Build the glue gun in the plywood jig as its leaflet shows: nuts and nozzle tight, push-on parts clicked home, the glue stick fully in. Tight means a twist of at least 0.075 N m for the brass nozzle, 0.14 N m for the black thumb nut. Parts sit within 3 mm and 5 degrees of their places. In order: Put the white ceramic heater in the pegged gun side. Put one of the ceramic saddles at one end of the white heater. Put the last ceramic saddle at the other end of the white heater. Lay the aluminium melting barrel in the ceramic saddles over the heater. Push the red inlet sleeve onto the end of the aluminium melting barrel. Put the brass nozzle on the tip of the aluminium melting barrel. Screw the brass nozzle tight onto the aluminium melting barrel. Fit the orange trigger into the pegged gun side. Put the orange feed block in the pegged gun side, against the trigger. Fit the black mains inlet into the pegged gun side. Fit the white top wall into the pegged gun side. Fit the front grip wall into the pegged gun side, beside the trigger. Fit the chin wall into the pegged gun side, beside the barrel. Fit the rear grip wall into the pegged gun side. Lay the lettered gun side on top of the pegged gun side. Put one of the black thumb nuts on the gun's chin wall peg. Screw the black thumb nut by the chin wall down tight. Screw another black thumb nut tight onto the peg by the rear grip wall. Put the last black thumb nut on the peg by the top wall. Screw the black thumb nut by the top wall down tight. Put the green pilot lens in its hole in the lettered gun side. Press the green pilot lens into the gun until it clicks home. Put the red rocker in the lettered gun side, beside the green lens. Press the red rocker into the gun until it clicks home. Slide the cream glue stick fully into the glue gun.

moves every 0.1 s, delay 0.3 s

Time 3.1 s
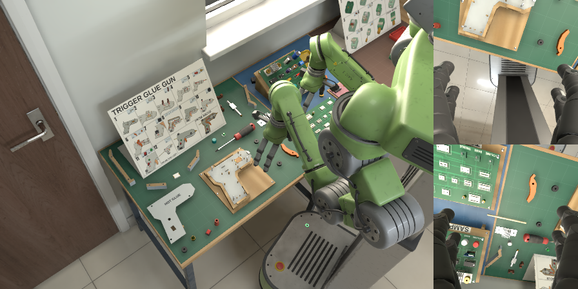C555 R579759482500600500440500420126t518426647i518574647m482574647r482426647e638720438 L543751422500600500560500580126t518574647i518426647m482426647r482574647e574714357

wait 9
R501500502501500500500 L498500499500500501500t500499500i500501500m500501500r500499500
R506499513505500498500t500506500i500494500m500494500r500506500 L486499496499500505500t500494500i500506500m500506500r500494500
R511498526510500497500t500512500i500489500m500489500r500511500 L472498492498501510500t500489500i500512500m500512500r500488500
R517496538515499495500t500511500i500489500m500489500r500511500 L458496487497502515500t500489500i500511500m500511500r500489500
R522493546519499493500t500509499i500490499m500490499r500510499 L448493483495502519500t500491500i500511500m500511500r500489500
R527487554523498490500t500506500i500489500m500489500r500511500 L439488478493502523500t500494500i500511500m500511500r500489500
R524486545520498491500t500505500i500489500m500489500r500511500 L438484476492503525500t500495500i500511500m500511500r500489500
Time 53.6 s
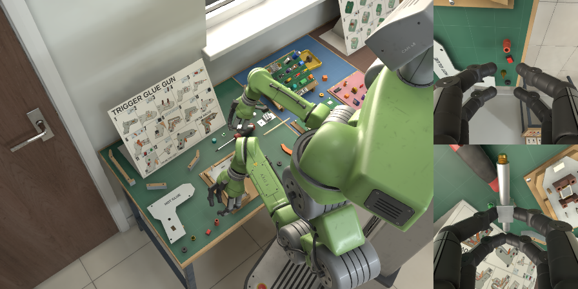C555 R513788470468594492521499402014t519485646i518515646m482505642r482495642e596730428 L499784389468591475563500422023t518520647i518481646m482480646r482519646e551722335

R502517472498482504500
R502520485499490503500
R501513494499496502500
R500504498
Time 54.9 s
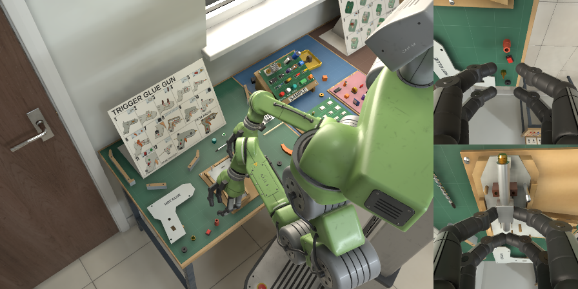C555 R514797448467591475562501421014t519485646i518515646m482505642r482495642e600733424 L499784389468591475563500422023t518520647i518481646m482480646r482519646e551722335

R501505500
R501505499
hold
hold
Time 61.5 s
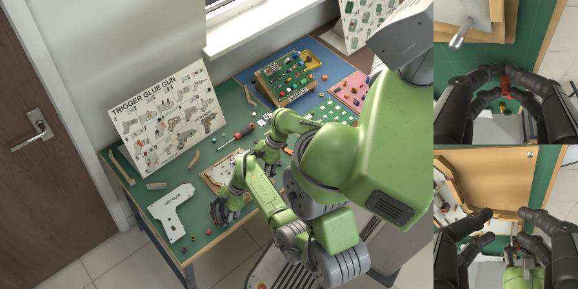C555 R531793426468592476561501421031t518477647i518523647m482523646r482477646e623730413 L500807389468591475562500421000t518504646i518493646m482488646r482512646e550728337

R480502545510500486500 L500476554520494469500r500485494
R482508541509499487500 L500481560521494467500
R486513533508499489500 L501483562521494466500t500493497i500510496m500510496r500489496
R492517520506500493500 L502486561520494467500t500498499i500503499m500504499r500495499
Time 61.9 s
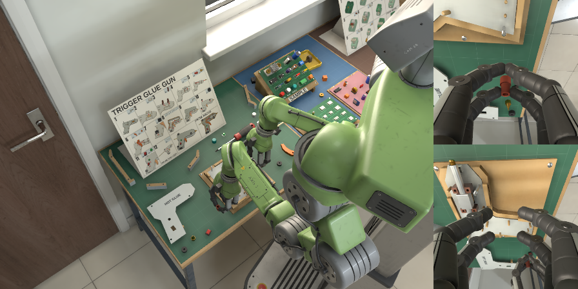C555 R527788438480597485562500421031t518477647i518523647m482523646r482477646e610729418 L502794399491599490565498424000t518504646i518493646m482488646r482512646e548724341

R497518509504500497500 L503491557519494468500
R500512501503500499500 L503504546517495471500t500498499r500494498
R501504499 L502516534514496476500
L501523519509497486500
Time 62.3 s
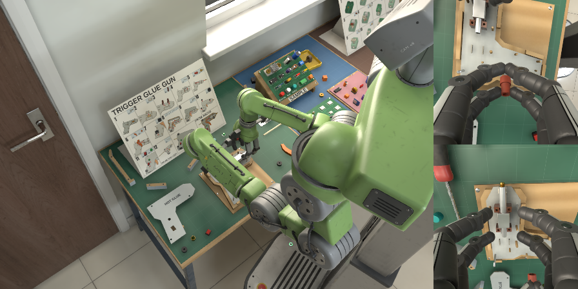C555 R520794453496600495562499422031t518476647i518523647m482523646r482477646e594729425 L503787429541588522568486428000t518505646i518493646m482488646r482513647e528719361

R501500499 L500524507t500498498
L501516500i500503498
L501505499501499500500
hold
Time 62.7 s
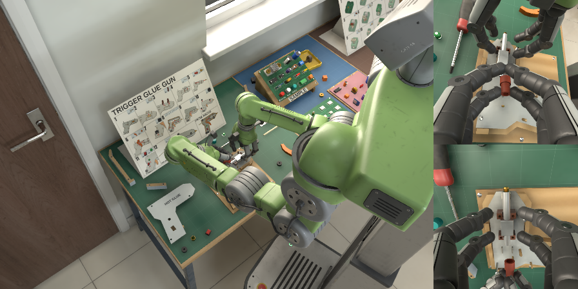C555 R520796453496600497562500422031t518476647i518523647m482523646r482477646e594730425 L504793441563569536566478428000t518505647i518493646m482487647r482513647e517721370

hold
hold
L501502500
L502504501501501499500
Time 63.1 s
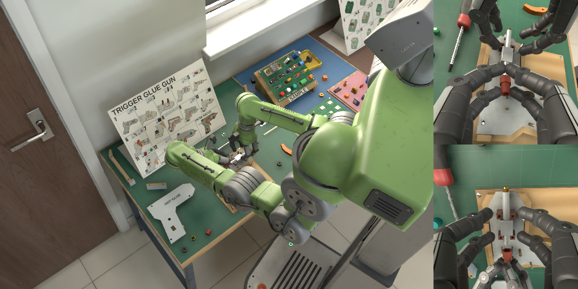C555 R521796453496600497562500422031t518476647i518523647m482523646r482477646e594730425 L504796441563568537566478428000t518506646i518493646m482487647r482513647e517722369

L503505502
L503504502500501499500
L503502501500501499500
L503500501
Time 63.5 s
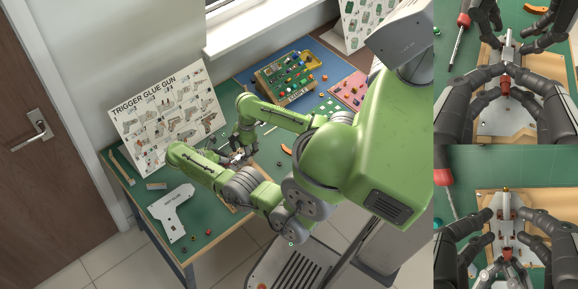C555 R520797453496600497562500422031t518476647i518523647m482523646r482477646e594730425 L505797442564567538566478428000t518506646i518493646m482487647r482513647e516722370

L502500501
L502501500
L501501499
L501502499501500500500
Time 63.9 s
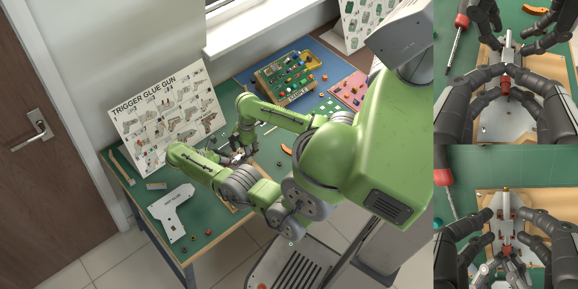C555 R520797453496600497562500422031t518476647i518523647m482523646r482477646e594730425 L506798443565567537565478427000t518506646i518493646m482487647r482513647e516722372

L499502499504500495500
L498503498508500490500
L497503497510500487500
L498503497510500487500
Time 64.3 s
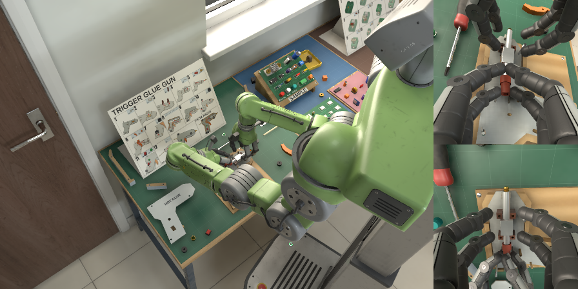C555 R521796453496600497562500422031t518476647i518523647m482523646r482477646e594730425 L506799443565566538564478427000t518506646i518493646m482487647r482513647e514722372

L499502498509500489500
L500502498507500492500
L502501498504500495500e492505502
L503500499502500498500e503510496
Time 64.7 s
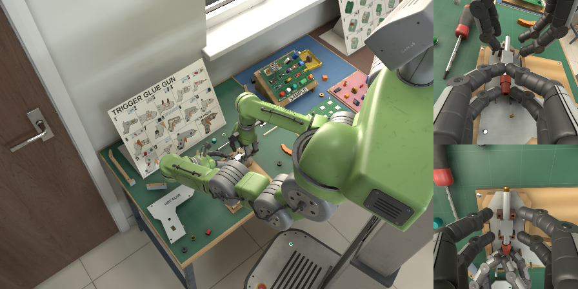C555 R520796453496600497562500422031t518476647i518523647m482523646r482477646e594730425 L505799442575549544561477424000t518506646i518493646m482488646r482513647e506722375

L505500499e507510495
L506500500e507507497
Le505504498
hold
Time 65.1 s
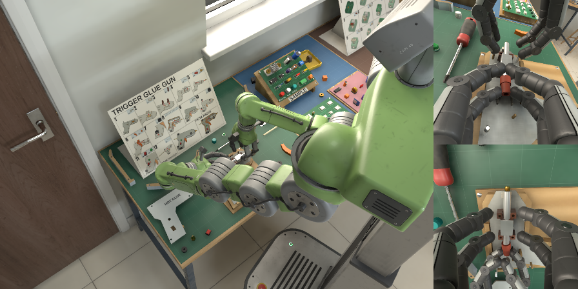C555 R520797453496600497562500422031t518476647i518523647m482523646r482477646e594731425 L505800442578539548559478422000t518506646i518493646m482488646r482513647e502724376

hold
R501506499 L503499499t500498499r500494498
R501511499 Lt500504500i500498500m500500499r500498498
R502513499 Lt500510501i500491501m500496500r500503499
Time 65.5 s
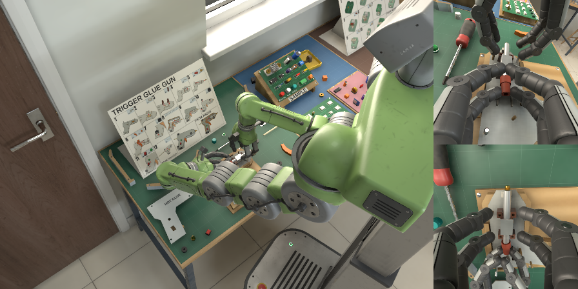C555 R520796453496600497562500422031t518476647i518523647m482523646r482477646e594731425 L505800442578540548559478422000t518506646i518493646m482488646r482513647e503725376

R501511499500500501500t500503500i500497500m500498500r500502500 Lt500513501i500488501m500494501r500505500
R501508499t500505500i500495500m500496500r500505500 Lt500509501i500491501
R501504499t500505500i500495500 L501499499m500495501r500505501
R501501500t500505500i500495500m500496500r500505500 L498500496500500499500m500496501
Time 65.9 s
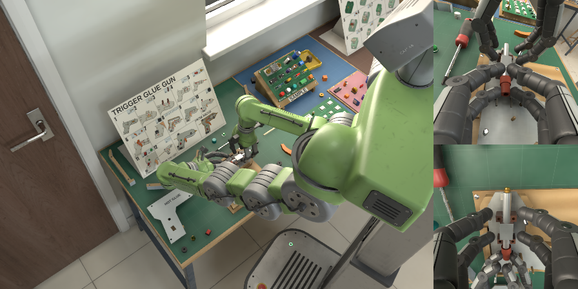C555 R521801453496600497562500422031t518477647i518523647m482523646r482477646e594732425 L506799442578540548559478422009t518513646i518488646m482486646r482514646e503725376

Rt500505500i500495500m500496500r500505500 L496499493501500498500
Rt500505500i500495500m500496500r500505500 L495499491t500499500i500501500m500496500r500503500e492496499
Rt500505500i500495500m500496500r500505500 L495499490m500497500e501506493
Rt500505500i500494500m500501500r500499500 Lm500499500e504507493
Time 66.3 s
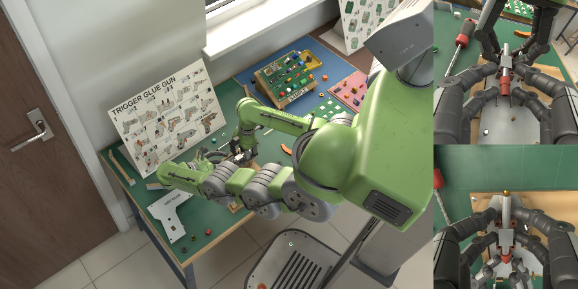C555 R521803453496600497562500422018t518483647i518517647m482519646r482482646e594732425 L505799442579539548559478422021t518519647i518481647m482483647r482517647e501723377

Rt500505500i500497500r500499500
Rt500503499i500495498m500495499r500506498 Lm500501500r500504501
Rt500509495i500485493m500485495r500517494 L502499498t500497500i500503500m500503500r500501501
Rt500515492i500475487m500476490r500525489 Lt500494500i500505500m500506500r500498501
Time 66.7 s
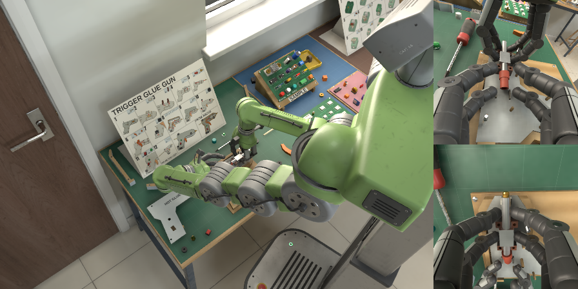C555 R521803453496600497562500422009t518489647i518513647m482518647r482483647e594732425 L503799440579538548558478422020t518518647i518482647m482480647r482517646e501725375

Rt500518491i500473486m500474488r500526487 Li500505500r500497501
Rt500517491i500474486 Lt500494500i500505500m500506500r500496501
Lt500494500i500505500m500502499r500495500
Lt500494500i500506500r500494500
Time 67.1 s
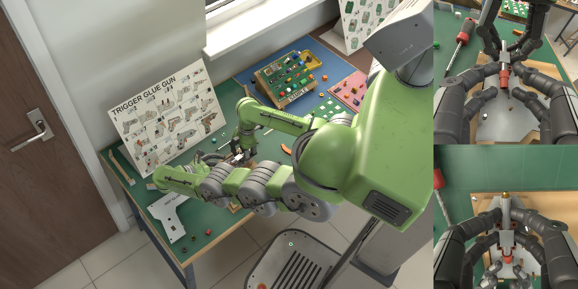C555 R521803453496600497562500422006t518490646i518512646m482516646r482486646e594732425 L503799439579538548558478422014t518515647i518485647m482482647r482516646e501725375

Lt500495500i500506500r500494500
Li500505500r500495500
Lt500498499i500502499m500503499r500498499
Lt500496498i500506497m500507498r500496498
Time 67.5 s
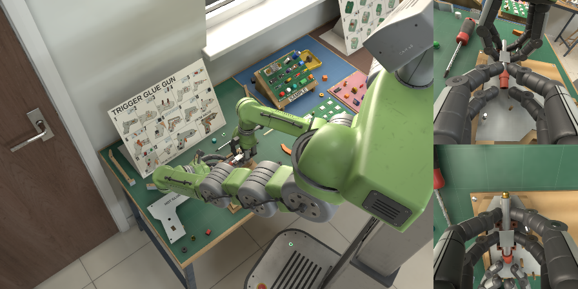C555 R521803453496600497562500422005t518491646i518511646m482516646r482486646e594732425 L503799439579538548558478422000t518507647i518492647m482483647r482510647e501725375

hold
R501500499
R501501499
L503499499
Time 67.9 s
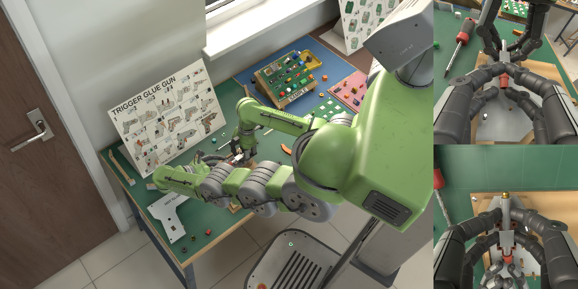C555 R521803453496600497562500422005t518491646i518511646m482516646r482486646e594732425 L503799439579538548558478422000t518506647i518493647m482483647r482505645e501725375

L504499500
L505499501
L506499501m500506498
L506499501
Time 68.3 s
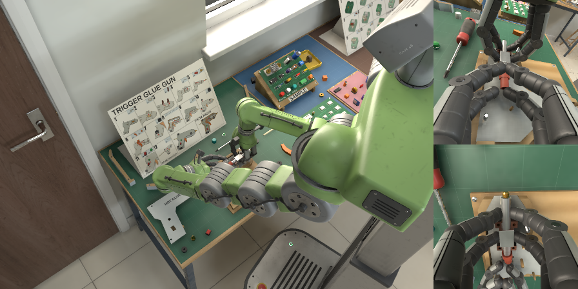C555 R521803453496600497562500422005t518491646i518511646m482516646r482486646e594733425 L503799440579538548558478422000t518506647i518493647m482484647r482504645e501725375

L507499502
L508499502e507506498
L508499502e507506498
L508499503e505504500
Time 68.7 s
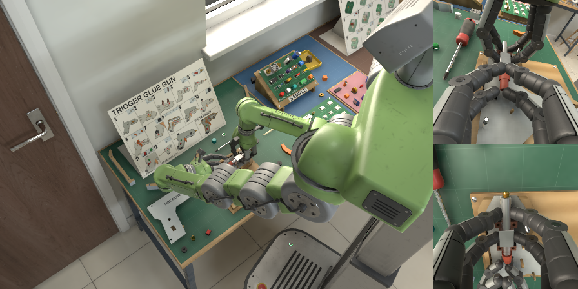C555 R521803453496600497562500422005t518491646i518511646m482516646r482486646e594733425 L504799440579538548558478422000t518506647i518493647m482484647r482502644e503726374

L509499504t500497498i500505498
L507499504500499499500m500506498
R499500498499500500500
hold
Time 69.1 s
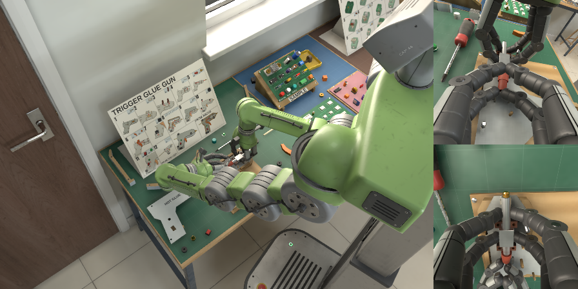C555 R521803453496600497562500421005t518491646i518511646m482515646r482485646e595733425 L505799441579539548558478422000t518505647i518493647m482485646r482500642e505729373

hold
L507500502
L508501502i500504498
L509501503r500503503
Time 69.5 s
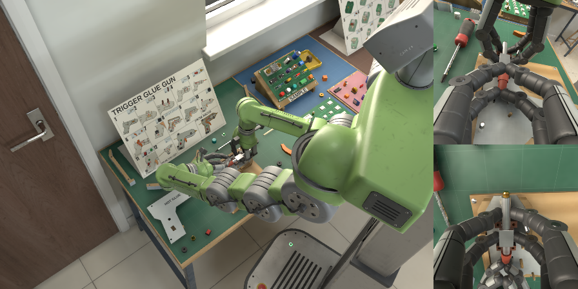C555 R521803453496600497562500421005t518491646i518511646m482515646r482486646e594733425 L505799441579539548559477422000t518506646i518493647m482486646r482500642e505729373

L509501504
Li500504498
hold
Lt500498498
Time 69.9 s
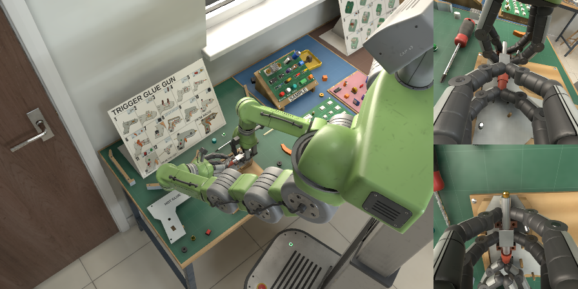C555 R521803453497600497562500421005t518491646i518511646m482515646r482485646e594733425 L505799441578539548559477423000t518506646i518493647m482486646r482500641e506729373

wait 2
L510501503t500497499
L511501504
L512502504
L512502504
hold
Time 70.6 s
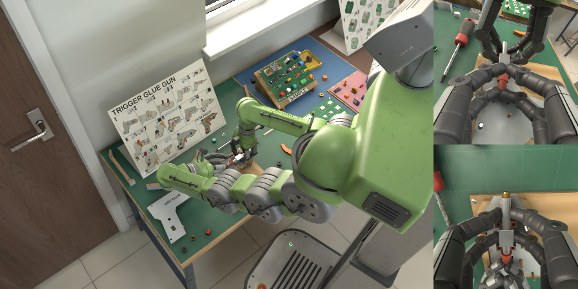C555 R521803453497600497562500421005t518491646i518511646m482515646r482485646e594733425 L506799441578539548559478423000t518506646i518493646m482486646r482500641e507730372

hold
L513502505
L514503505
L514503505t500498499
L515503505
